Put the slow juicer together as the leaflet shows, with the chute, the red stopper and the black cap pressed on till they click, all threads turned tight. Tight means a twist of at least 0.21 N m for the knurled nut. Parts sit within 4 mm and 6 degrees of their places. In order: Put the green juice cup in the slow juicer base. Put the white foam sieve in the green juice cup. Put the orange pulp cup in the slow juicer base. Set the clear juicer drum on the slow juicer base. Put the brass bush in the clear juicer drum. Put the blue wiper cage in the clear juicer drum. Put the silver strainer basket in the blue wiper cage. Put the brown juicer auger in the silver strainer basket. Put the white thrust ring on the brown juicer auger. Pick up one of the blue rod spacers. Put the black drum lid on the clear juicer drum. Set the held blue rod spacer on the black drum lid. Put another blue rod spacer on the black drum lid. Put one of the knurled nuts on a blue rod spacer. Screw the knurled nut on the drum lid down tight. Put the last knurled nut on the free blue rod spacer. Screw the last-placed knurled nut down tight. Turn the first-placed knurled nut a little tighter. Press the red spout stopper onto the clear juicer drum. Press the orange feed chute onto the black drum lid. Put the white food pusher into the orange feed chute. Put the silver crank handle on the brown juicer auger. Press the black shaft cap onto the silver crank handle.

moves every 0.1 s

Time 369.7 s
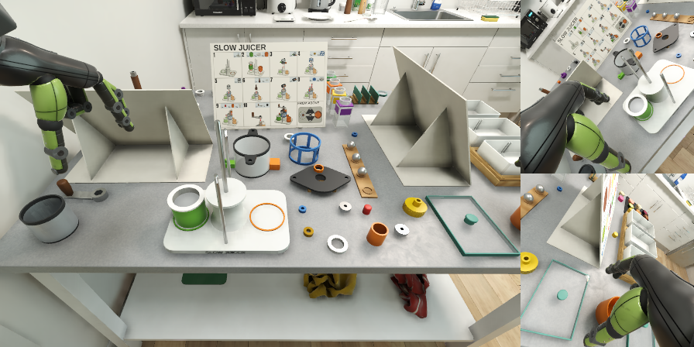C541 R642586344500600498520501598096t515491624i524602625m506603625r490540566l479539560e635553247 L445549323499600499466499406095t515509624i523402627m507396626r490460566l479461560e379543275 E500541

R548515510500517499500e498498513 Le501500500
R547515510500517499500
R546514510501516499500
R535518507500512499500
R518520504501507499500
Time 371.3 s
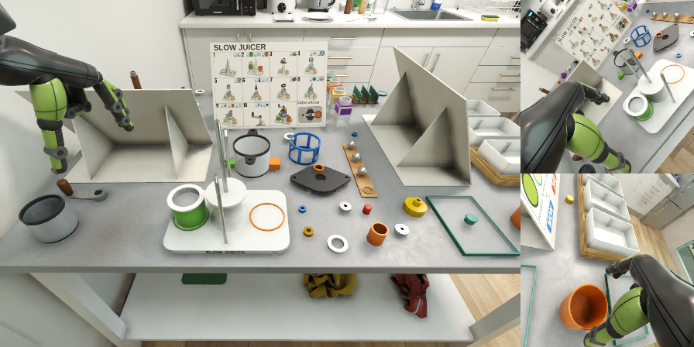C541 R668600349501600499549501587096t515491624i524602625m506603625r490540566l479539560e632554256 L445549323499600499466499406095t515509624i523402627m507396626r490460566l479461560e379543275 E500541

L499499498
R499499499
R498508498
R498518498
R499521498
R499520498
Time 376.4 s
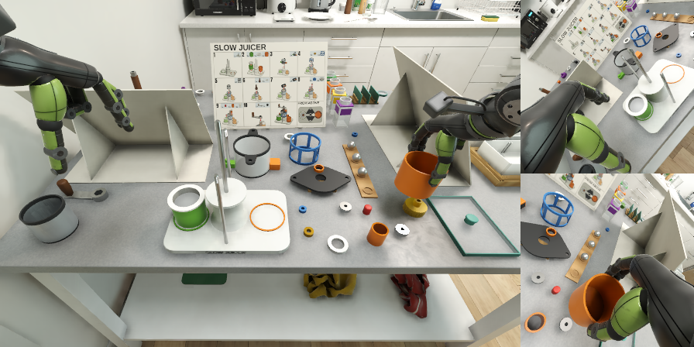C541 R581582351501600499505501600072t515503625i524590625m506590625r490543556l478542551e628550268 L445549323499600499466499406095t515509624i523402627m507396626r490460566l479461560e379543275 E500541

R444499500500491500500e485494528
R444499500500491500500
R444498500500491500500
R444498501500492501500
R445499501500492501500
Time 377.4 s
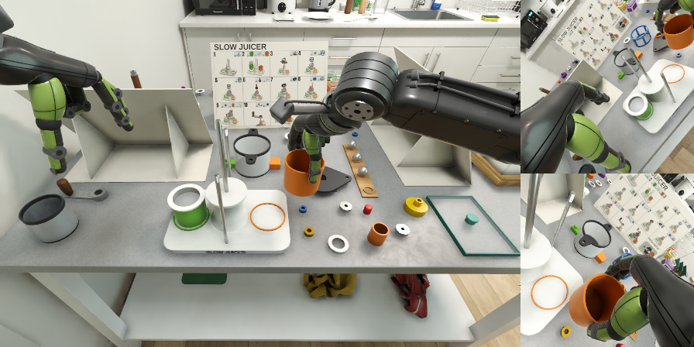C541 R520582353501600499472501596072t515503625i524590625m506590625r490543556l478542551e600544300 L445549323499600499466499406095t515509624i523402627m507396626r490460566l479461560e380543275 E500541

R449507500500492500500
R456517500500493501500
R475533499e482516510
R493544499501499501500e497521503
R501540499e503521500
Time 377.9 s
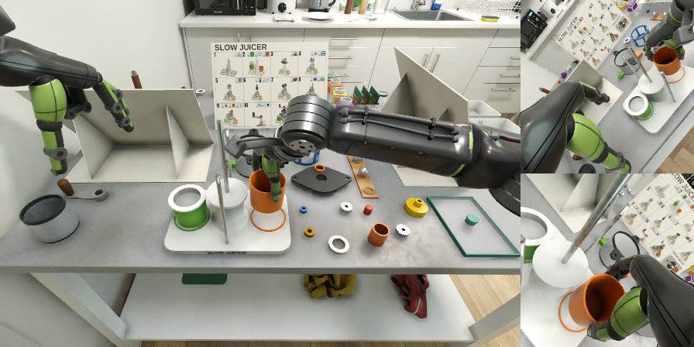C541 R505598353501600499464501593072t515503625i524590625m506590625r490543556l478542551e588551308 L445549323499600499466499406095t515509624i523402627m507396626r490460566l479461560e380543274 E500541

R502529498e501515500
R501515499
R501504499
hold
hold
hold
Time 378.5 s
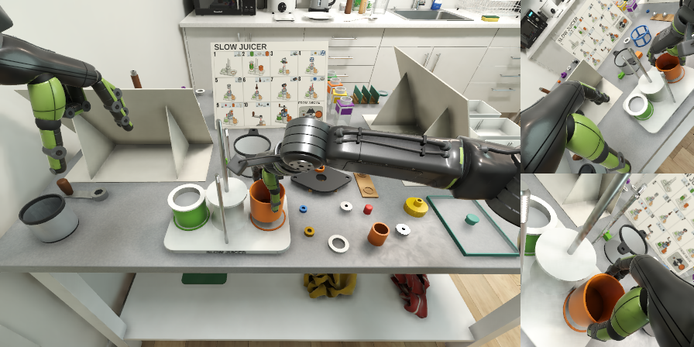C541 R505604352501600499464501593072t515503625i524590625m506590625r490543556l478542551e588554308 L445549323499600499466499406095t515509624i523402627m507396626r490460566l479461560e380543274 E500541

hold
R502499499
R503499499
R503499499
hold
hold
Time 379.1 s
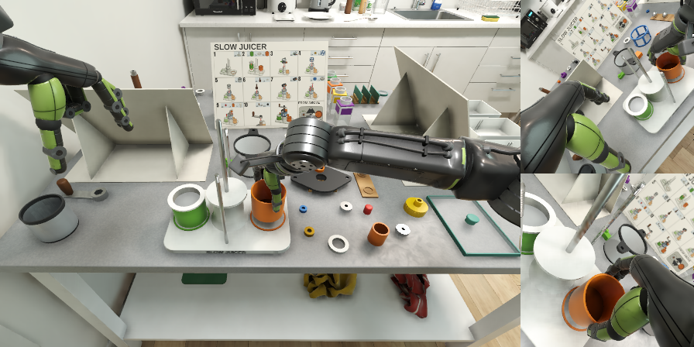C541 R506604352501600499464501593072t515503625i524590625m506590625r490543556l478542551e589555307 L445549323499600499466499406095t515509624i523402627m507396626r490460566l479461560e380543274 E500541

hold
R501499499500500499500
R501500499501500499500
R501502499501500499500
R501504499501500498500
R501507499
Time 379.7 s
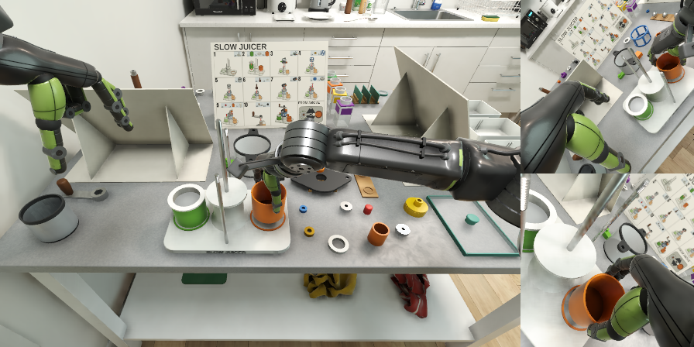C541 R506605353503600500464501593072t515503625i524590625m506590625r490543556l478542551e588555308 L445549323499600499466499406095t515509624i523402627m507396626r490460566l479461560e380543275 E500541

R501510499500500500500
R501510499
R501506499
R500502499
hold
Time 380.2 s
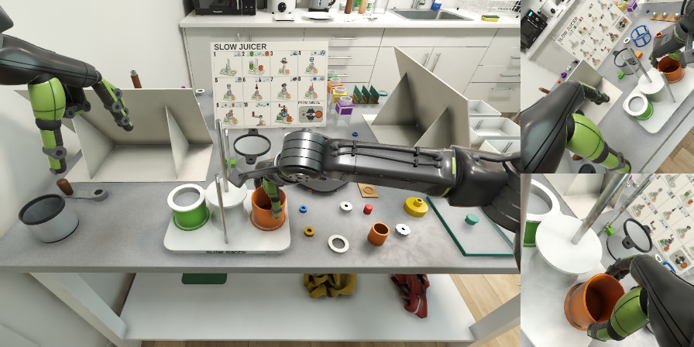C541 R506609352503600500464501593072t515503625i524590625m506590625r490543556l478542551e588557308 L445549323499600499466499406095t515509624i523402627m507396626r490460566l479461560e380543274 E500541

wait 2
Rt501507501i499496501m500497500
Rt499500500i500499500m500499500
Rt500498500i500502500m500502500
Rt500496500i500504500m500504500
Rt500491500i500512500m500512500r500499502l500499501
Rt500490499i500511500m500511500r500497503l501498505
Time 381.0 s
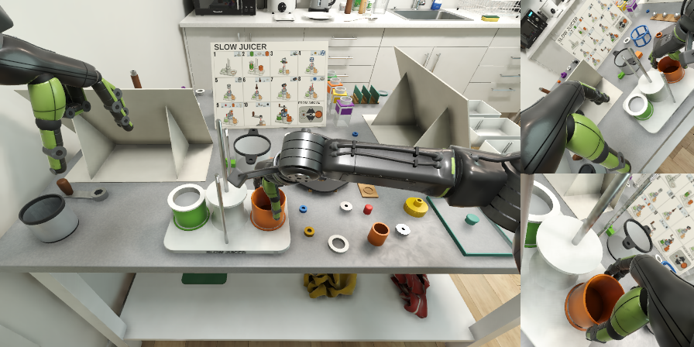C541 R506609353503600500464501593085t515496625i524597626m506596625r490543556l478541551e588557308 L445549323499600499466499406095t515509624i523402627m507396626r490460566l479461560e380543275 E500541

Rt500494499r500499505l500499504
Rt500499500r500499503l500499503
R502492499r500500502l500499504
R502479499r500499505l501499504
R504466498
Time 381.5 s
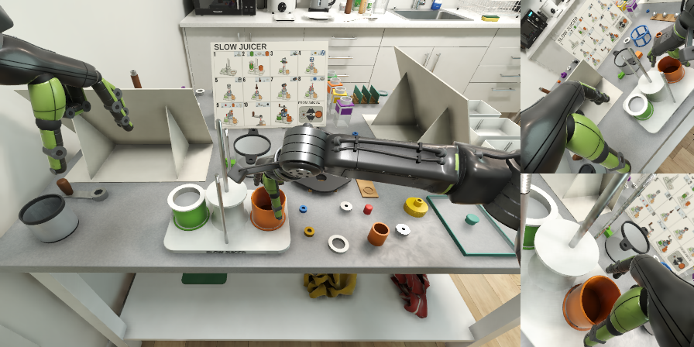C541 R506605353503600500464501593096t515491624i524603625m506603625r490541562l478539558e588555307 L445549323499600499466499406095t515509624i523402627m507396626r490460566l479461560e380543274 E500541

R508458495r500499503
R516457490r500500502l500500501e515477492
R526461485e522478487
R532465481e527483483
R535467480e529487480
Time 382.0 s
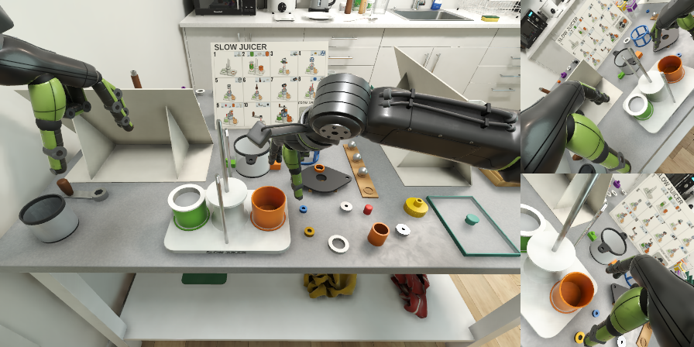C541 R516585347503600501464500593096t515491624i524603625m506603625r490540566l478539560e597545302 L445549323499600499466499406095t515509624i523402627m507396626r490460566l479461560e380543275 E500541

R535468480e531488477
R535469480499500501500
R535468480
R535468480
R534468479
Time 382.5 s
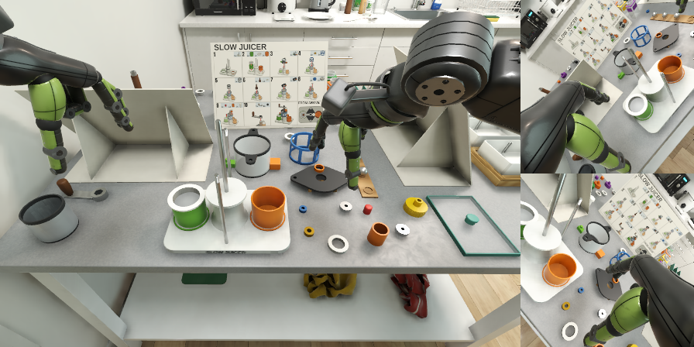C541 R535568337501600500464500593096t515491624i524603625m506603625r490540566l478539560e613540289 L445549323499600499466499406095t515509624i523402627m507396626r490460566l479461560e380543275 E500541

R535468479
R534469480
R533470481
R528474484
R521480487
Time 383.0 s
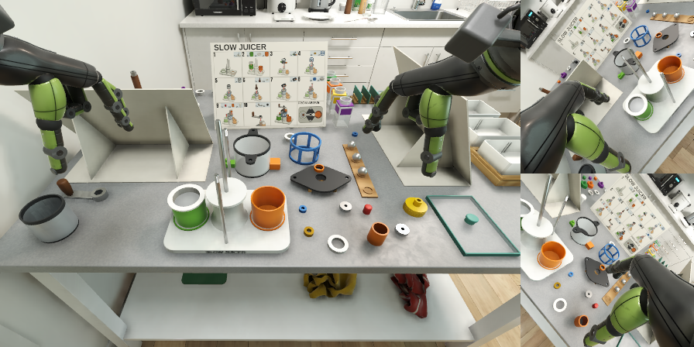C541 R552552327501600500464500593096t515491624i524603625m506603625r490540566l478539560e622537276 L445549323499600499466499406095t515509624i523402627m507396626r490460566l479461560e380543275 E500541

R513487492499500500500
R506494496
hold
hold
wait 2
R499499499
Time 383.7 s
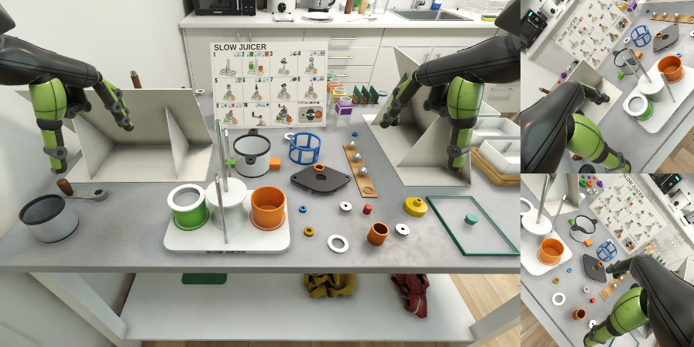C541 R556549325501600499464501593096t515491624i524603625m506603625r490540566l478539560e624537273 L445549323499600499466499406095t515509624i523402627m507396626r490460566l479461560e380543275 E500541

R498499499
hold
hold
hold
B500500503
B500499511
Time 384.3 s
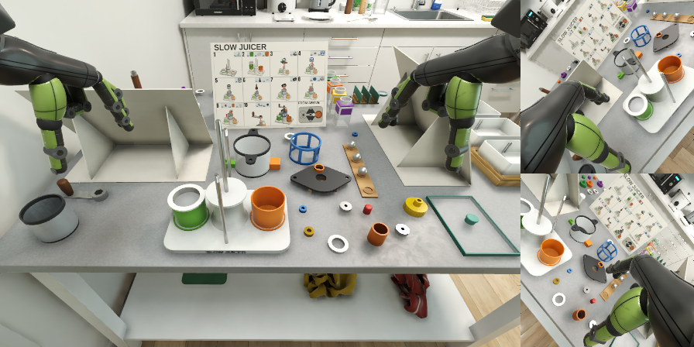C541 R555549325501600499465501593096t515491624i524603625m506603625r490540566l478539560e623537274 L445549323499600499466499406095t515509624i523402627m507396626r490460566l479461560e380543275 E500541

B500498524
B500498536
B500497547
B500496557
B500496565
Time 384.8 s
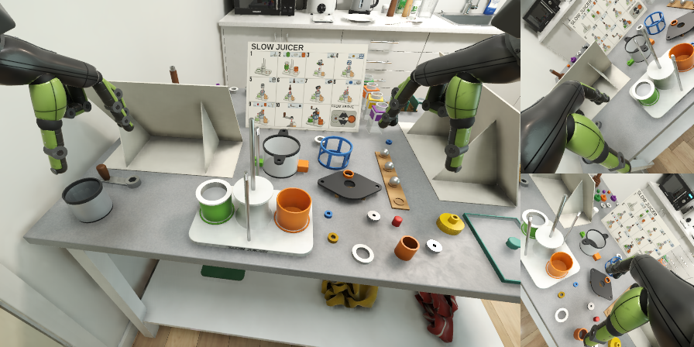C541 R555549325501600499464501593096t515491624i524603625m506603625r490540566l478539560e624537274 L445549323499600499466499406095t515509624i523402627m507396626r490460566l479461560e380543275 E500541

B500496571
B500495575
B500495577
B500495576
B500495573
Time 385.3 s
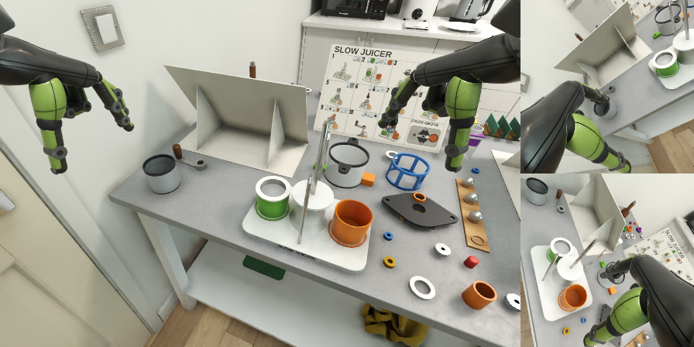C541 R555549325501600499464501593096t515491624i524603625m506603625r490540566l478539560e623537274 L445549323499600499466499406095t515509624i523402627m507396626r490460566l479461560e380543275 E500541

B500496569
B500496563
B499497554
B499497544
B500498533
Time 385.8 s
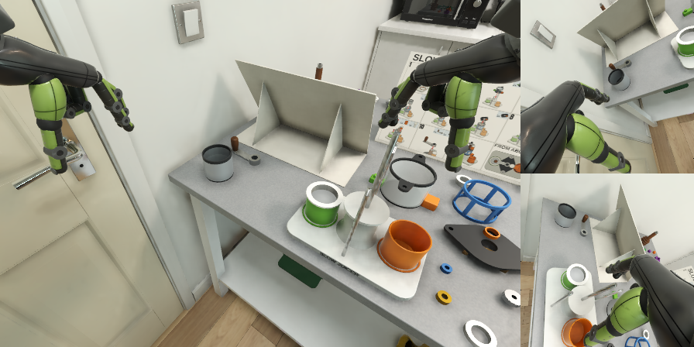C541 R555549325501600499464501593096t515491624i524603625m506603625r490540566l478539560e623537274 L445549323499600499466499406095t515509624i523402627m507396626r490460566l479461560e380543275 E500541

B500499521
hold
R500499499
hold
hold
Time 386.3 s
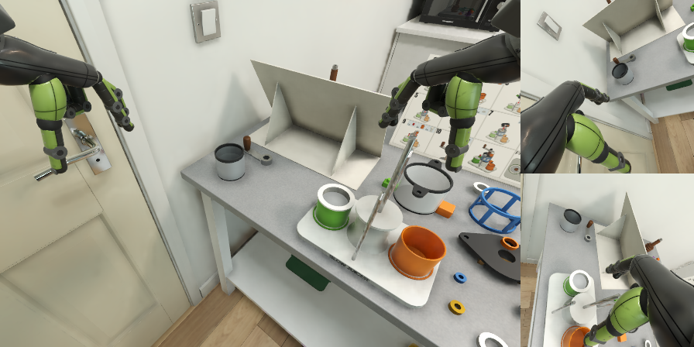C541 R555549325501600499464501593096t515491624i524603625m506603625r490540566l478539560e623537274 L445549323499600499466499406095t515509624i523402627m507396626r490460566l479461560e380543275 E500541

hold
hold
R510507507500501502500t500497499i500503499m500503500
R521516517499503505500
R530524524498504507500t500497499
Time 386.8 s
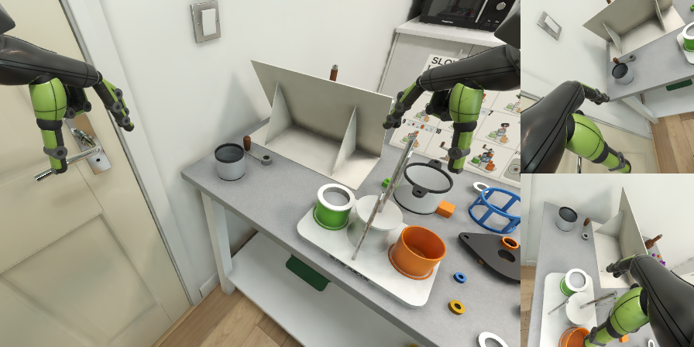C541 R561553330496600498467501594096t515489623i524606624m506606625r490540566l478539560e626540271 L445549323499600499466499406095t515509624i523402627m507396626r490460566l479461560e380543275 E500541

R535528528499505508500
R536530530499505508500
R536529530499505508500
R536529530499505508500
R536529530499505508500
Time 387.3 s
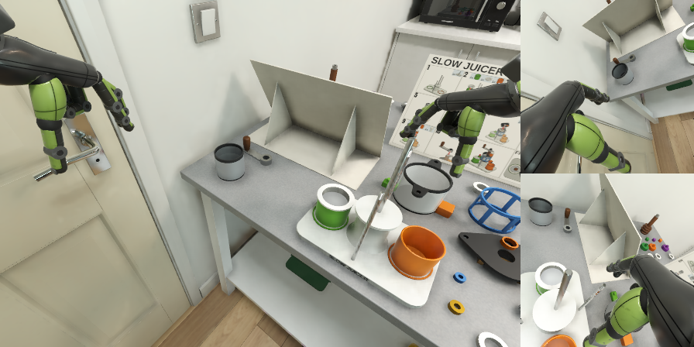C541 R580570347481598495476500597096t515488623i524606624m506606625r490540566l478539560e630550264 L445549323499600499466499406095t515509624i523402627m507396626r490460566l479461560e379543275 E500541

R536529530499505508500
R535529530499505508500
R535529530499505508500e497507509
R535529530499505508500e495506513
R534528529499505507500
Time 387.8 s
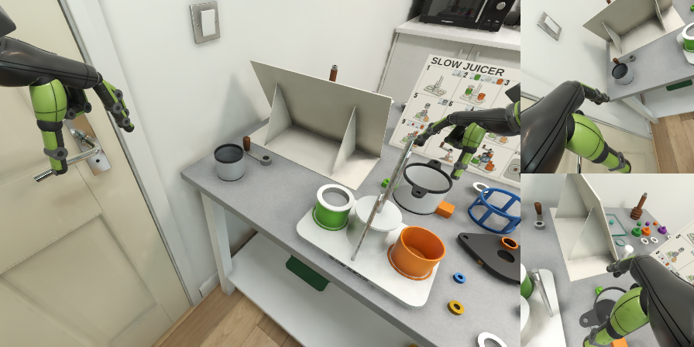C541 R599587364466594495485500599096t515488623i524606624m506606625r490540566l478539560e628555268 L445549323499600499466499406095t515509624i523402627m507396626r490460566l479461560e379543275 E500541

R532528527498505507500
R523524520499504505500
R513520511500502503500
R505510504
hold
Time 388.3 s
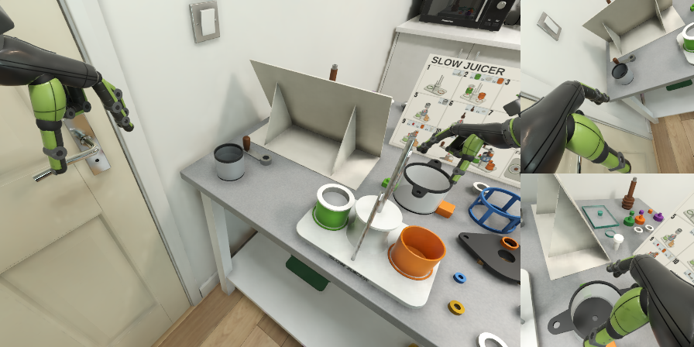C541 R608598371459591495489501599096t515488623i524606624m506606625r490540566l478539560e624559275 L445549323499600499466499406095t515509624i523402627m507396626r490460566l479461560e379543274 E500541

hold
hold
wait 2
R499498500
R498498500
hold
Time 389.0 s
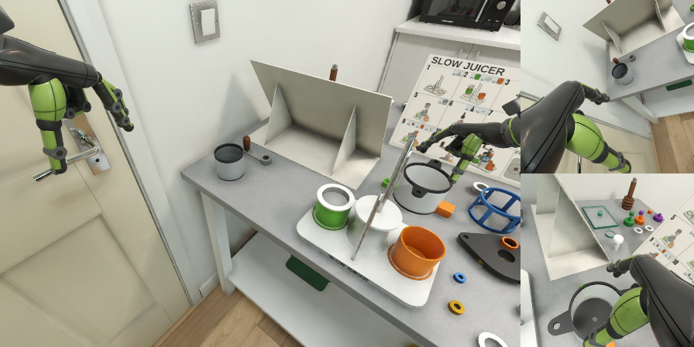C541 R608597372459591495489501599096t515488623i524606624m506606625r490540566l478539560e624559276 L445549323499600499466499406095t515509624i523402627m507396626r490460566l479461560e379543275 E500541

R499498499
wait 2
Rt504493498i498503499m498506499r500498499l501498499
Rt504489496
Rm499506499r500498499l501498499
Ri499503499m500505499r500498499l501499500
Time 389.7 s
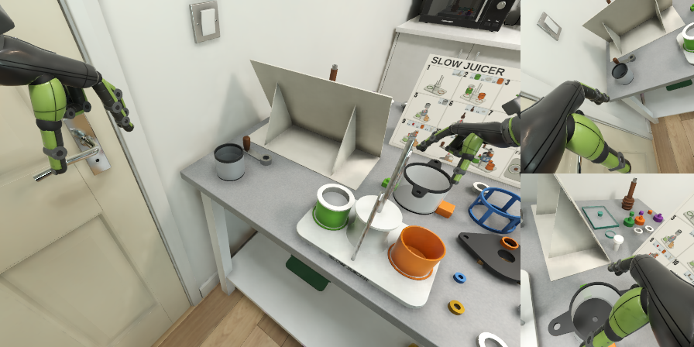C541 R607597372459591495489501599096t519479620i522608623m504612624r490538565l479537559e624559276 L445549323499600499466499406095t515509624i523402627m507396626r490460566l479461560e379543275 E500541

Rt500496498m500504499r500498499
Rt500497498i500503499m500504499r500498499l501499501
Rt500497498i500504498r500498500
Rm500502500
Rr500499501l501499501
Rm500501500r500499501
Rr500499501l501500501
Rr500499501l501500501
R499500499i501505498r500498501l501499502
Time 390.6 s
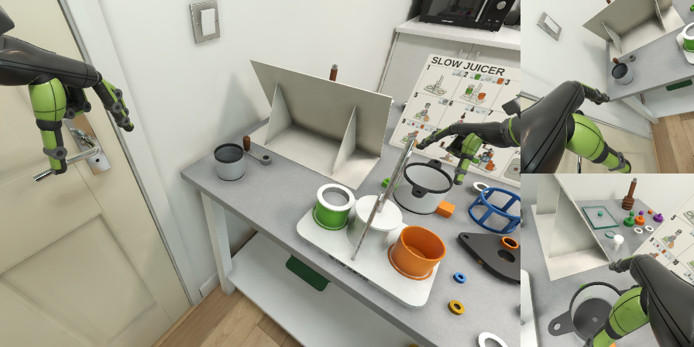C541 R607597372459591495489501599096t519474617i521611622m504618623r491534567l480535561e624559276 L445549323499600499466499406095t515509624i523402627m507396626r490460566l479461560e379543275 E500541

R499508499
R499516499r500499500
R500520499
R500521499
R499520499
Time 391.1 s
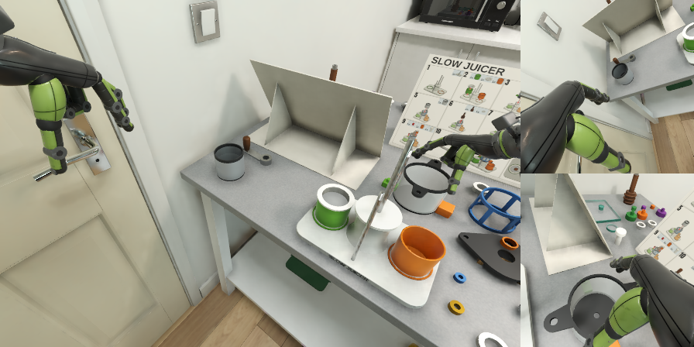C541 R608606371459591495489501599096t519474617i522616620m504618623r491533568l480533562e624563276 L445549323499600499466499406095t515509624i523402627m507396626r490460566l479461560e379543275 E500541

R499517499
R500509499
hold
hold
Ri499493504m500490502
Rt500510505i499488505m500483504
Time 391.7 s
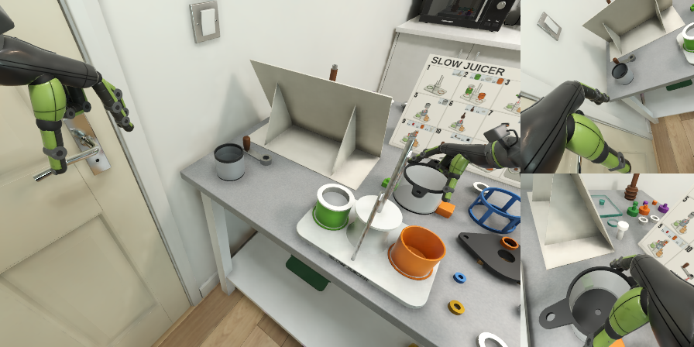C541 R608611371459591495489501599096t519474617i522615620m504616624r491533568l480533562e623565276 L445549323499600499466499406095t515509624i523402627m507396626r490460566l479461560e379543275 E500541

Rt499518507i500483506m499483503
Rt497520507i500503499m499483502
Rt492531507i499501499m500483500
Rt492532507m500483500
Rt497528506i499496501
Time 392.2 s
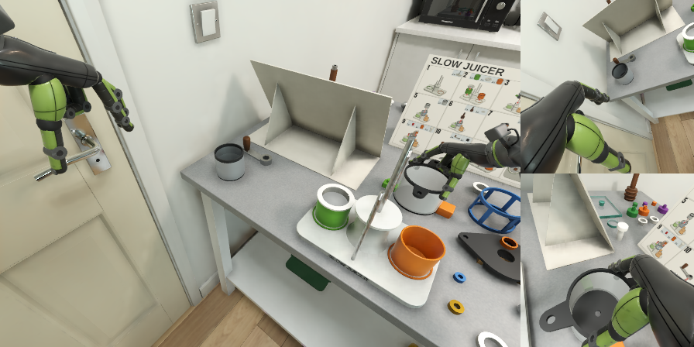C541 R608610372459591495489500599096t516483621i522609623m503603626r491533568l480533562e624564276 L445549323499600499466499406095t515509624i523402627m507396626r490460566l479461560e379543275 E500541

Rt504524506m501480501
Rt506523505
R499502499t503524505i499497501m501480500
Rt496525505m501481500
hold
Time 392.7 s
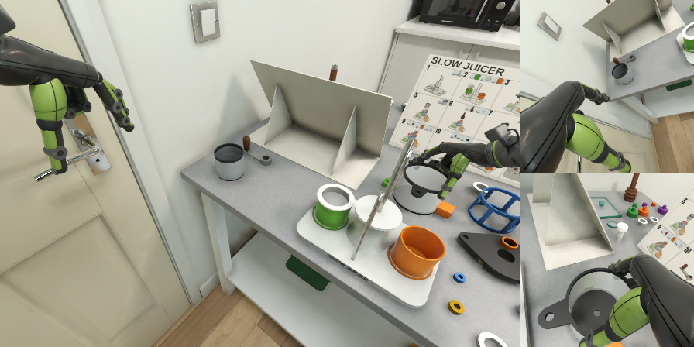C541 R608610372459591495489500599096t519484622i522610623m503603627r491533568l480533562e624565276 L445549323499600499466499406095t515509624i523402627m507396626r490460566l479461560e379543275 E500541

R499499499
R500487499
R500471499
R499454499e501482501
R498445498e500479504
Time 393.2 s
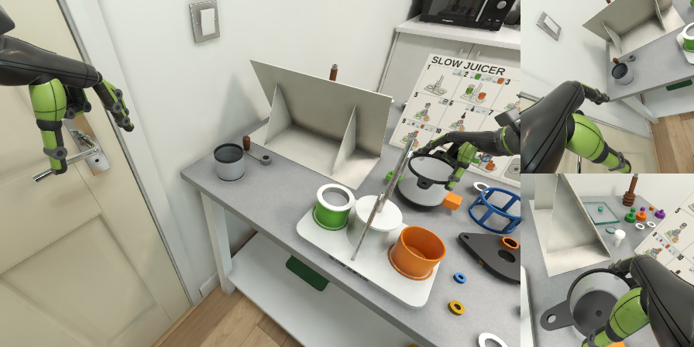C541 R607600371459591495489501599096t516484622i522610623m502603627r491533568l480533562e624561275 L445549323499600499466499406095t515509624i523402627m507396626r490460566l479461560e379543274 E500541

R497442497e499479504
R495444495500498500500e497481505
R490445491500496500500e497482505
R484449487500494500500e498482501
R477453481500491500500
